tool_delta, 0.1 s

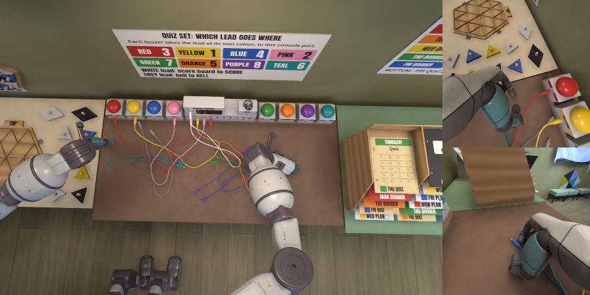R 311 1238 214, 28 90 33, 77 -1 -63, 16, tips 25 34 132, 26 85 135, 9 55 93. L -482 1138 279, 50 78 38, 84 -54 0, 10, tips 24 -36 133, 26 -80 135, 9 -54 93. Base. Camera 1236, 1 98 22, 100 -1 0

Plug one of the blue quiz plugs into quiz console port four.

R500495506500500500503t498497502i500500500m500500500 L501500501500500500499t500500500i500499500m500500500 B500500500
